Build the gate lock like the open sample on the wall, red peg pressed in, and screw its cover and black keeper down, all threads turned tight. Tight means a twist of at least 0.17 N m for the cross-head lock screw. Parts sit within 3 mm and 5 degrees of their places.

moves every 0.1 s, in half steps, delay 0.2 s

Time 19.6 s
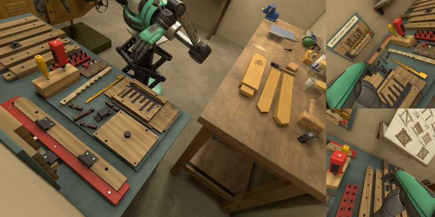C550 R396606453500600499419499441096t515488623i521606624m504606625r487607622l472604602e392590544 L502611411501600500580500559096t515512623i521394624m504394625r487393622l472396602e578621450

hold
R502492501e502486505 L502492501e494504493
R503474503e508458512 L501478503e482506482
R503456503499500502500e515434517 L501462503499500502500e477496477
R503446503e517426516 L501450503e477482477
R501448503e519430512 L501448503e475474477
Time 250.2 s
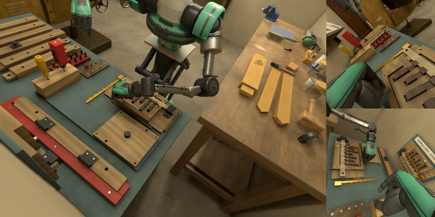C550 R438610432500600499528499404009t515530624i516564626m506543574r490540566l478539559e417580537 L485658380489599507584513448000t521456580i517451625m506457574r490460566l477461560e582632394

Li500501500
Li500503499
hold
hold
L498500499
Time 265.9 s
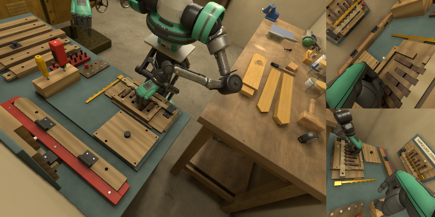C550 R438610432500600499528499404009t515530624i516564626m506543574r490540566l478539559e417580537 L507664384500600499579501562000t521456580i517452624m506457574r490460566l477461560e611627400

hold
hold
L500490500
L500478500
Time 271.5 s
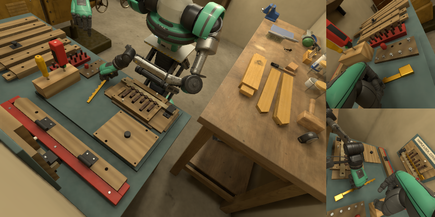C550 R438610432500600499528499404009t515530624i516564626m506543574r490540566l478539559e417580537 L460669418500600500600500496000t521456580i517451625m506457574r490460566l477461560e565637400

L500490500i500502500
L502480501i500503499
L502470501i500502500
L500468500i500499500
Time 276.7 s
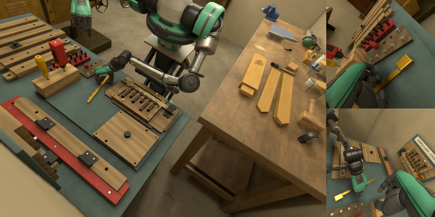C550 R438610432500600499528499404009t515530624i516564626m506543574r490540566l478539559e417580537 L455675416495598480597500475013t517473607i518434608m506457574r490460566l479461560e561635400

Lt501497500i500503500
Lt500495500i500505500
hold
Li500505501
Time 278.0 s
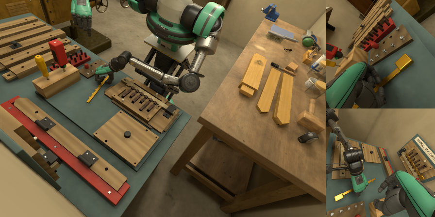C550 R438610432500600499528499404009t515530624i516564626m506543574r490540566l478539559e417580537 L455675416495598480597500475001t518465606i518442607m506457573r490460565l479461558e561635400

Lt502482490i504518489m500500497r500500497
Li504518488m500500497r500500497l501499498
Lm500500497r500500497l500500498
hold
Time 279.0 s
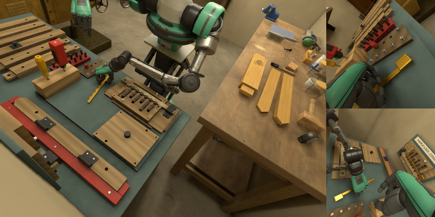C550 R438610432500600499528499404009t515530624i516564626m506543574r490540566l478539559e417580537 L455675416495598480597500475001t518465606i518443608m507457564r490459557l478460552e561635399

L500468500t502484490i504517489m500498499r500499499l500499499
L498460499t502483490i504517488r499499499
L500458500t502482489i504518487r499498499
L499460502
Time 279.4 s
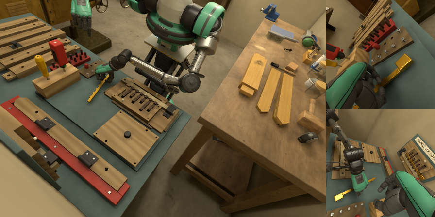C550 R438610432500600499528499404009t515530624i516564626m506543574r490540566l478539559e417580537 L455671416495598480597500475002t518465606i518443609m507455562r490458556l478459551e560633398

L499474502
hold
hold
hold
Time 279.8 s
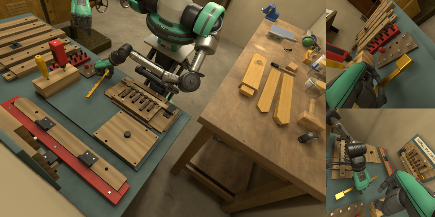C550 R438610432500600499528499404009t515530624i516564626m506543574r490540566l478539559e417580537 L455665416495598480597500475002t518465606i519443609m507454562r490457556l478458551e559632397

L510486498498492499500
L522474494497484501500
L532468491499476502500
L537468489500468500500
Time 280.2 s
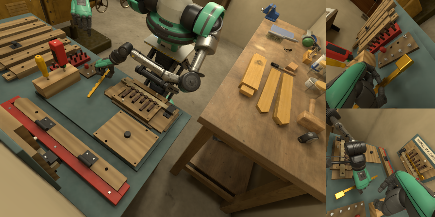C550 R437610432500600499528499404009t515530624i516564626m506543574r490540566l478539559e417580537 L457662415496598479598500481002t518465606i519443609m507454562r490457556l478458551e561632397

L542474487500464500500
L545484486500462500500
L544492483499462497500
L544494483499462497500
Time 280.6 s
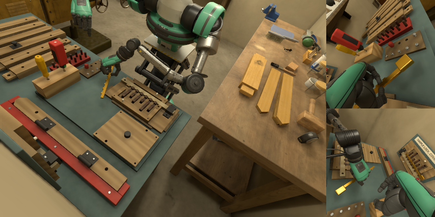C550 R438610432500600499528499404009t515530624i516564626m506543574r490540566l478539559e417580537 L466657412500598478600501507002t518465606i519443609m507454562r490457556l478458551e566633397

L544496483500460500500
L543498485500460500500
L545500486501462498500
L544500483501462498500
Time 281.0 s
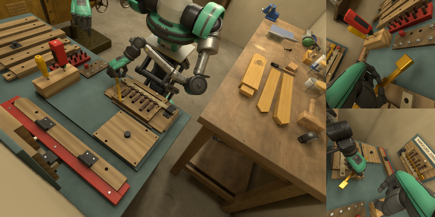C550 R438610432500600499528499404009t515530624i516564626m506543574r490540566l478539559e417580537 L475657409507598480593501536002t518465606i519443609m507454562r490457556l478458551e570635398

L544500483501462498500
L544500483498462499500
L543502485500462500500
L543502485500462500500e514506504
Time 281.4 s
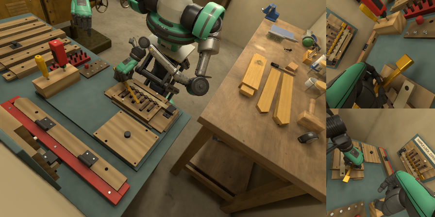C550 R438610432500600499528499404009t515530624i516564626m506543574r490540566l478539559e417580537 L485657405512598482579501561002t518465606i519443609m507454562r490457556l478458551e574638400

L543506485502464501500e518504503
L538510486503468503500
L529516488500474504500
L519520491500482504500
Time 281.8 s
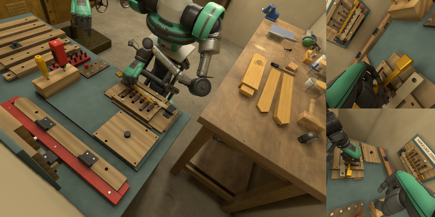C550 R438610432500600499528499404009t515530624i516564626m506543574r490540566l478539559e417580537 L495659402514598487560502580002t518465606i519443609m507454562r490457556l478458551e578639401

L510520496
L503516499
L499508502
hold
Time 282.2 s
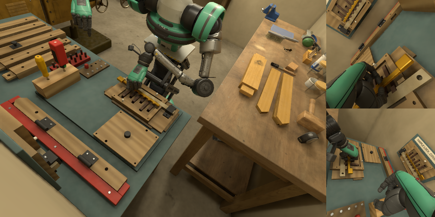C550 R438610432500600499528499404009t515530624i516564626m506543574r490540566l478539559e417580537 L497663401513599489554503584002t518465606i519443609m507454562r490457556l478458551e582641403

hold
hold
hold
L502500501502498501500
L504504500503498503500
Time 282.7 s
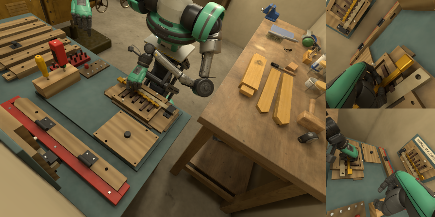C550 R438610432500600499528499404009t515530624i516564626m506543574r490540566l478539559e417580537 L497663401513599489554503584002t518465606i519443609m507454562r490457556l478458551e582641403

L503504499503498503500
L500504500
L500506500
L502506501
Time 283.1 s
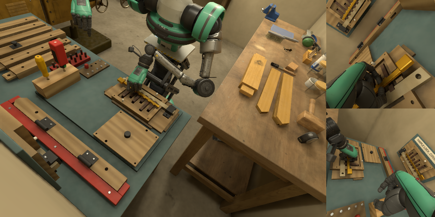C550 R438610432500600499528499404009t515530624i516564626m506543574r490540566l478539559e417580537 L497665401511599491553502585002t518465606i519443609m507454562r490457556l478458551e583641403

L502504501
L500502500499500497500
hold
L499498502
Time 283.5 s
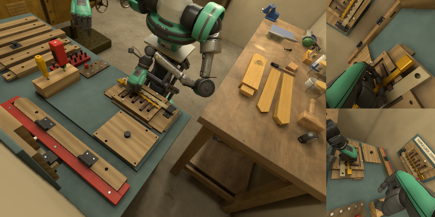C550 R438610432500600499528499404009t515530624i516564626m506543574r490540566l478539559e417580537 L498666401512599491553502585002t518465606i519443609m507454562r490457556l478458551e583641404

hold
hold
L502500501t502486492i503514490
Lt501495498i501505497
Lt500501500i500499500
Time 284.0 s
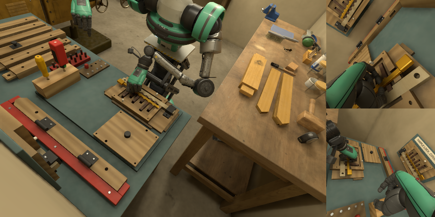C550 R438610432500600499528499404009t515530624i516564626m506543574r490540566l478539559e417580537 L498667401512599490553502585002t517465606i518443609m507454562r490457556l478458551e583641404

Lt500502500
Lt500503500i500498500
Lt500506501i499492500m500501504r500502504l500501503
Li499492499m500501506
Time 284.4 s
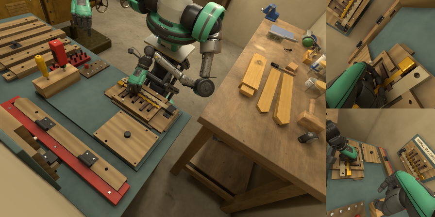C550 R438610432500600499528499404009t515530624i516564626m506543574r490540566l478539559e417580537 L498667401512599490553502585004t518467606i519442609m507454562r490457556l478458551e583641404

Lt500503500m500500506r500502507l501502506
Lm500500506r500500504l501501504
Lm500501505r500500504l500500503
Lm500501504l500500502
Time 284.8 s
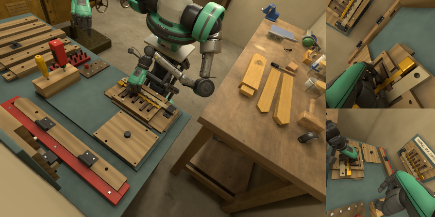C550 R438610432500600499528499404009t515530624i516564626m506543574r490540566l478539559e417580537 L498667401512599490553502585012t518471607i518434608m507455570r490459562l478461556e583641404

Lr500500502
Ll501500501
Lm500500501r500501501l501500501
L500496500r500501501
L500488500
L500476500
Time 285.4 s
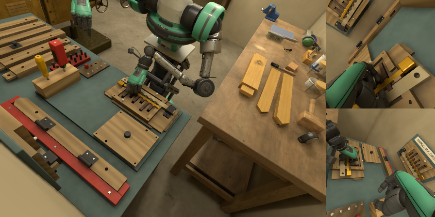C550 R438610432500600499528499404009t515530624i516564626m506543574r490540566l478539559e417580537 L498667401513599490553502585012t518472606i518434608m507456574r490460565l479461559e583641404

L500466500
L500464500
L500476500
hold
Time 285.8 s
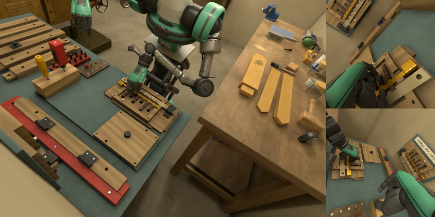C550 R438610432500600499528499404009t515530624i516564626m506543574r490540566l478539559e417580537 L498661401512599490552502585012t518472607i518434608m507456574r490460566l479461559e581641403

L500498500
hold
Ri499500500
Rt500495501i499506501m500500504
Rt499483502i501520502m499504520
Rt500469501i504532500m499525542
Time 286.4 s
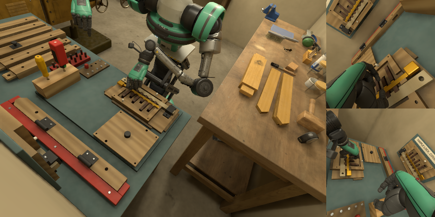C550 R438610432500600499528499404010t515529624i515565626m506543575r490540566l478539559e417580537 L498659401512599490552502585012t518472607i518434608m507456574r490460566l479461559e581641403

Rt500466498i505531498m500549543
Rt501475496i503521496m501556526
Ri505510498m501535507
Rt500495499m501518500
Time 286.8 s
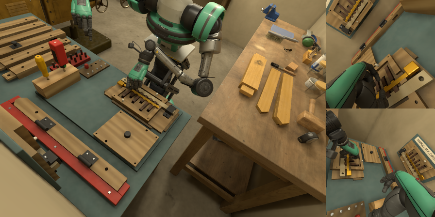C550 R438610432500600499528499404093t515491623i520602625m506596625r490540566l478539559e417580537 L498659401512599490552502585012t518472607i518434608m507456574r490460566l479461559e581641403

hold
hold
hold
R495520502500494500500t500503501i500494501m500496500 L485484509500502500500
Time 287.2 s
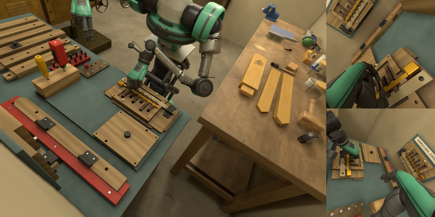C550 R438610432500600499528499404096t515488623i524605624m506606625r490540566l478539559e417580537 L498659401512599490552502585012t518472607i518434608m507456574r490460566l479461559e581641403

R490542504500488500500t500508501i500489501m500491500 L470470520
R487544505500490500500t500511501i500486500m500487500 L461464525499502502500e442492493
R490534504500492500500t500512500i500488500m500487500 L456462527501504503500e442460467
R492530503500492500500t500512500i500488500m500487500 L459462526e443424439
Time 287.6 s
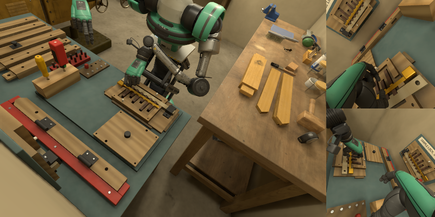C550 R436617433500600499534499406085t515496624i524594625m506597625r490540566l478539559e418582538 L492654404512599490553502585012t518472607i518434608m507456574r490460566l479461559e572640402

R492536503500490500500t500512500i500487500m500488500 L463464515503510503500e465422444
R489546506500488500500t500514500i500488500m500488500 L464472503508522508500e495452465
R489550506500486500500t500512500i500489500m500488500 L488478478512528512500
R491550507500486500500t500510500i500495500m500490500 L525486450514530514500
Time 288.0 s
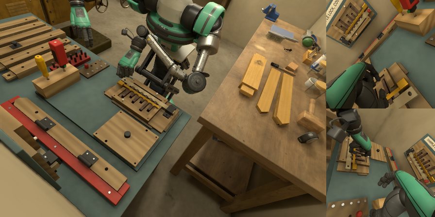C550 R434625434500600499541499409053t515511624i524578625m506581625r490540566l478539559e418583538 L483647408508599492561502579012t518472607i518434608m507456574r490460566l479461559e565626392

R491550507500488500500t500503500i500496500m500495500 L553486431514530514500
R491550507500488500500t500503500m500497500 L564480423512528512500
R489550506499486502500t500501500i500499500m501500500 L568478424511526509500
R488550508500486500500t501513497i499494498m500493498r500501499l501501499 L567480426511524509500
